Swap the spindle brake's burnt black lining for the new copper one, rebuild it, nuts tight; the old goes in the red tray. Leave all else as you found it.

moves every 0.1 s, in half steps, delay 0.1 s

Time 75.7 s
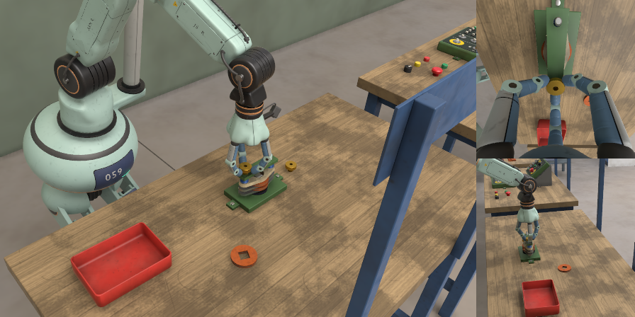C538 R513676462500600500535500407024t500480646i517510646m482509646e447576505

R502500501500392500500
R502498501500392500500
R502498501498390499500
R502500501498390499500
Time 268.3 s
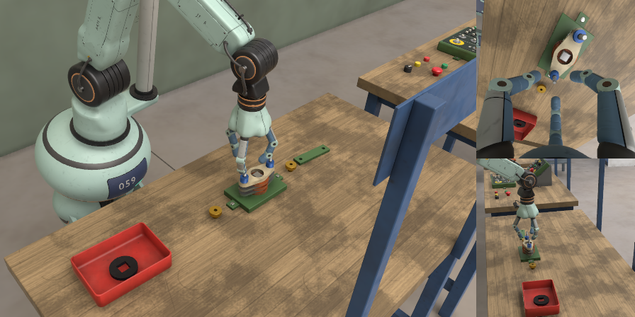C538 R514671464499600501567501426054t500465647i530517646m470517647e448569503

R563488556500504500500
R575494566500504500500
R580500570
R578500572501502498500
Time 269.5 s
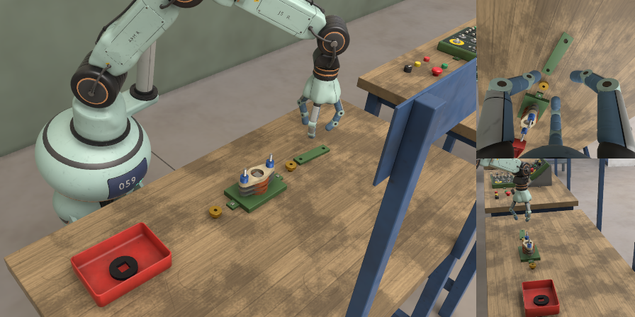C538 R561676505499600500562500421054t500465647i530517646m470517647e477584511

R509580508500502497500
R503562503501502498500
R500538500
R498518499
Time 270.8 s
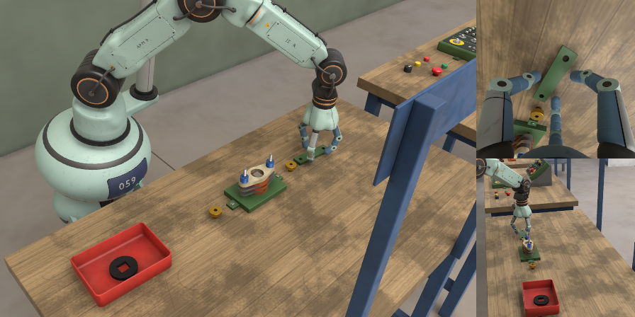C538 R562697507500600500560500420054t500465647i530517646m470517647e486592511

R500514500
hold
hold
Rt500505500i496498500m504498500
hold
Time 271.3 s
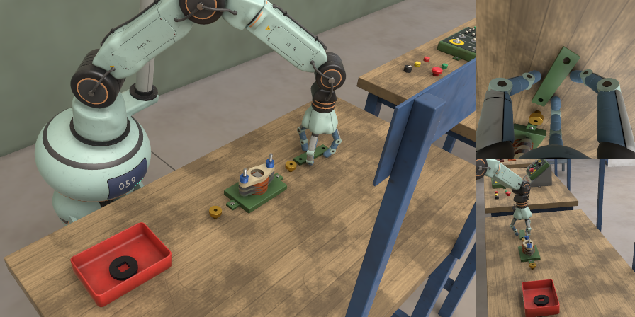C538 R562699507500600500560500420054t500465647i530517646m470517646e487593511

Rt500505500
Rt500505500i496498500m504498500
Rt500505500i496498500m504498500
Rt500505500m503498500
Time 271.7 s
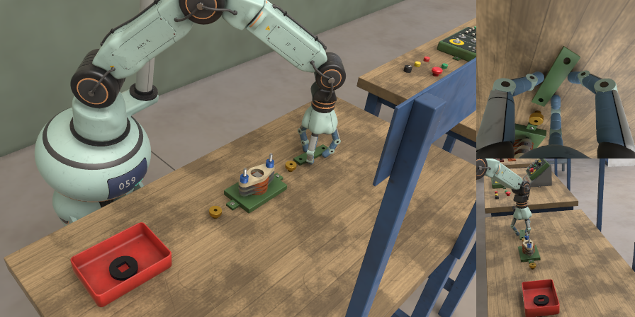C538 R562699507500600500560500420044t500470647i526515646m474515646e487593511

Rt500501500i496498500m503498500
Ri501500500m504497500
hold
Rm504497500
Rm504497500
Rm504497500
Rt500501499m505497499
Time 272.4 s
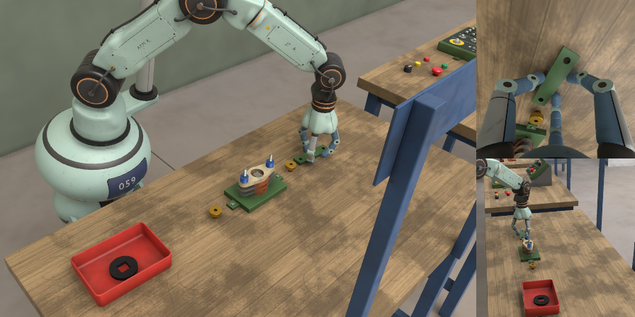C538 R562699507500600500560500420039t500471647i525514646m479513647e487593511

Rm505496499
Rm505496499
Rt500508498i493496498m507495497
Rt500515495i485491493m514491492
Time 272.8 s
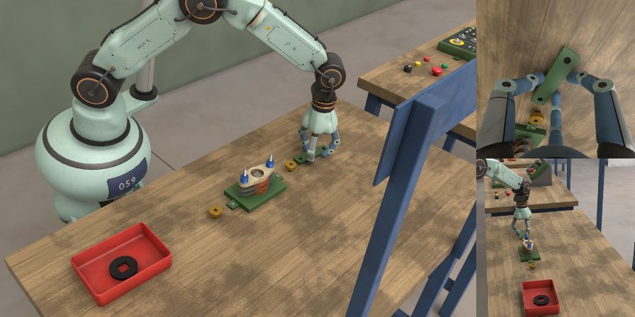C538 R562699507500600499560500420037t500471647i525514646m481512647e487593511

Rt500520492i479487489m520487488
Ri485489491m516487489
Rt500519492i489490494m513488492
Ri495491497m507488494
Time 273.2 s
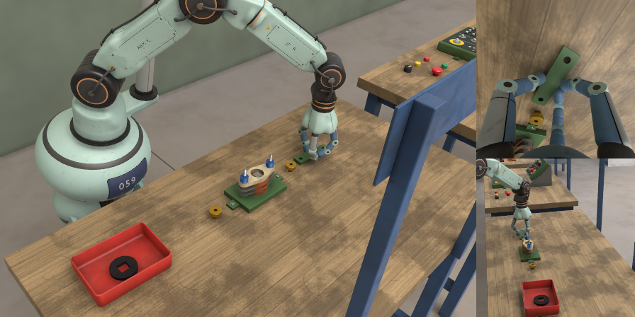C538 R562699507500600500560500420021t500473646i510511641m494511642e487593511

Rm505487495
Ri497490497m503486496
R500500500
R500486500m502485496
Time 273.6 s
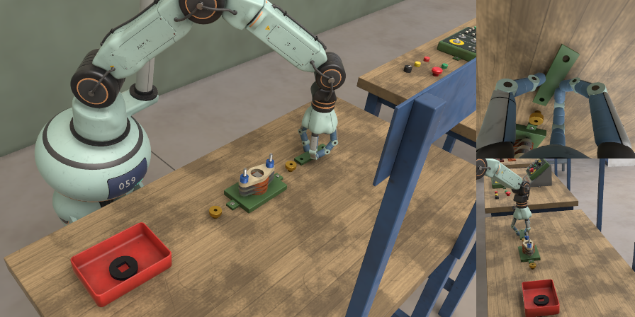C538 R562699507500600500560500420020t500473646i509511641m495511642e487593511

R500468500
R500440500t500520492i498488496m502484494
R498418499
R491406492500498500500
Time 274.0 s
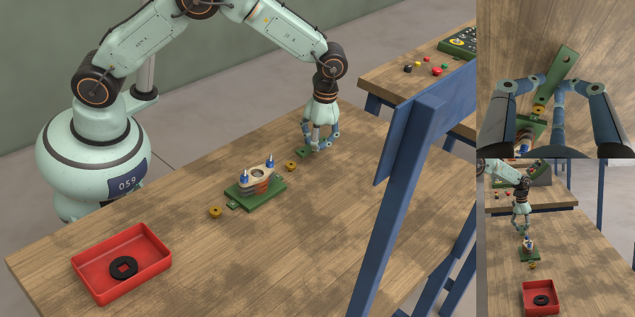C538 R562689507500600500560500420019t500473646i509511642m495511642e484590511

R483408483500496500500t500519492m501483495
R466422466500496500500
R449442449500496500500i499488497m500483495
R435464437500496500500
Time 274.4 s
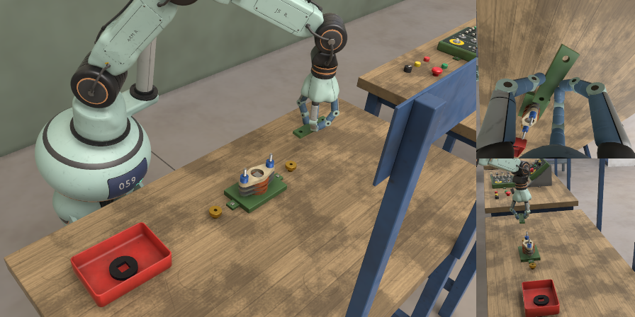C538 R557671501500600500562500421019t500473646i509510642m495510642e476583510

R428482431500496500500
R427494428500494500500
R427498428499494502500i501488497m499482495
R427500428499496502500
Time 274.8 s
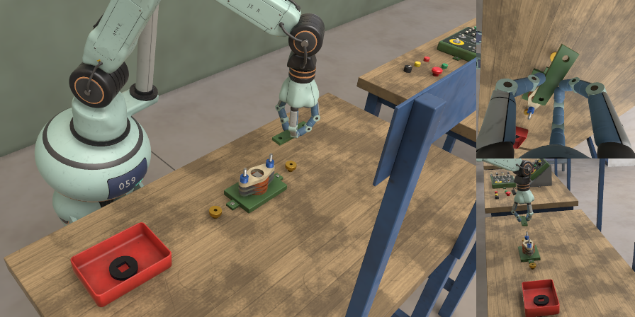C538 R541668486501600500565499424019t500473646i509510642m495510642e463575507

R429500429499496502500
R433504433499496502500
R444510445500496503500t500520491i502488497m498482495
R463516463
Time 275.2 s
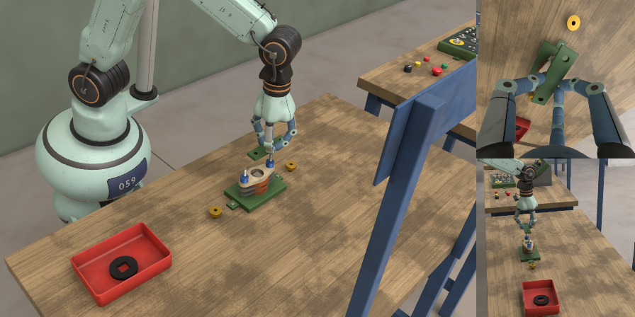C538 R526669471500600500567500426019t500472647i509510642m494510643e454571504

R480518480
R491510492t500520492i493492494m508489492
hold
hold
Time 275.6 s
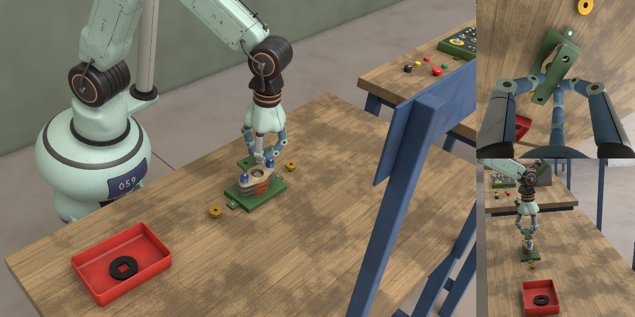C538 R522672467499600500568500427020t500472646i510510642m494510643e452571503

R502500501
R502500501500500497500
R499502502495500490500
R496506502490500484500
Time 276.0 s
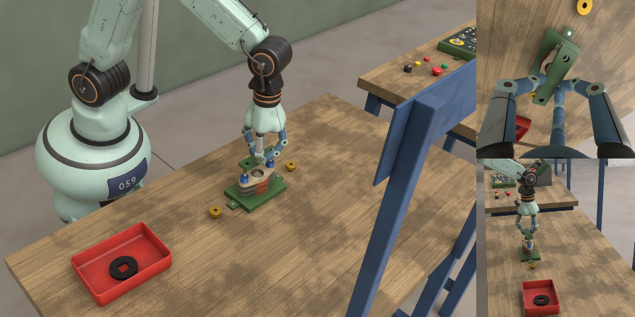C538 R522672467501600499568499427020t500473646i509511642m495511642e452571503

R496506502492500488500
R499506502
R501508498
R501508498
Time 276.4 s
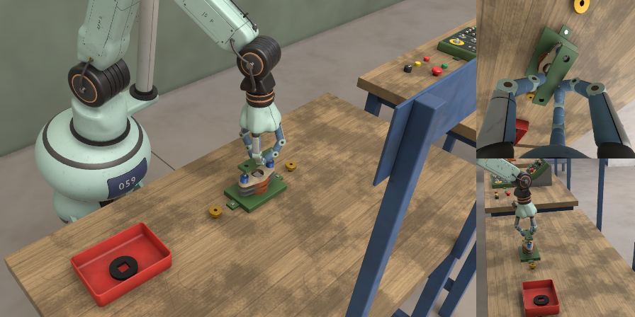C538 R522674468508600495568491427019t500473646i509511642m495511642e449569505

R500504500501500498500
Ri496496497
Rt500515494i500500501
hold
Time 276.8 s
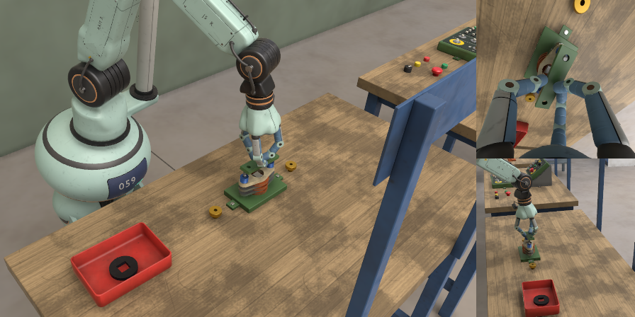C538 R522675467509600495568491427012t500477645i504502637m496514642e449569504

R500502500
R500510500
R500520500
R500522500
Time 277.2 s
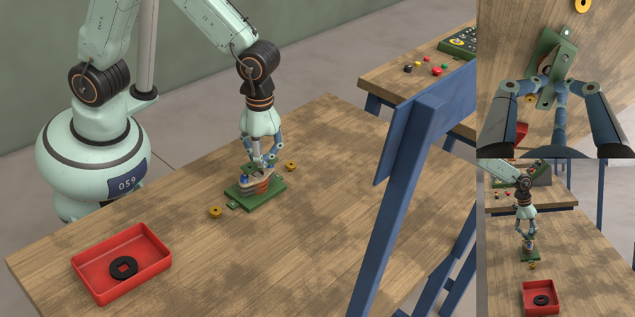C538 R522676468509600495568491427013t500478645i505503638m497515642e449569504

R500522500m506486493
R501522498t500506497i505503503m500489497
Rt500495501i517509507m486496503
Rt500487502i524514509m475503505
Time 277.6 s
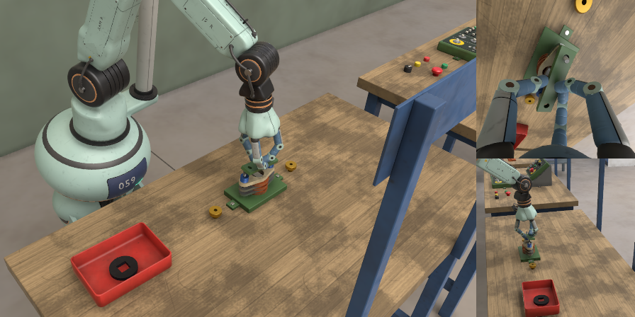C538 R522677468509599495567490427014t500478644i505503637m498516641e450569504

Rt500487502i527515510m472505506
R497516500t500489502i525514508m468506507
Rt500496501i519510505m477503503
Ri504502501m492499501
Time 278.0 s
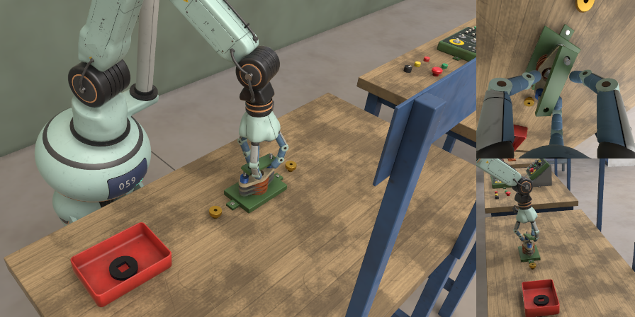C538 R522679467509600495567491427057t500464647i532519647m470520647e451570504

Rt500501500i497498499m502498500
Ri494497499m506497500
Rm506497499
Rm505497499
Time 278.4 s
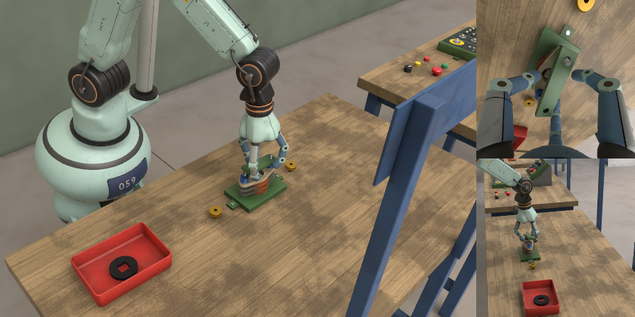C538 R522679467509600495568491427058t500464647i532518647m467519647e451570503

Rm504497499
R500500500500500503500
R504498501501496514500
R507496501504494527500
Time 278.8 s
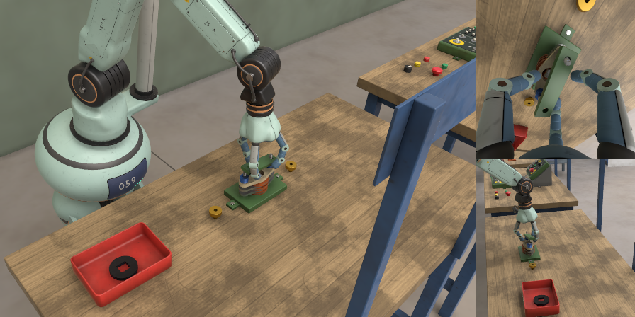C538 R522679467506600496568492427054t500464647i531518647m471517646e451570503

R510496501503492534500
R510498501503492534500
R508498499503492534500m499500500
R508498499503494531500m498501501
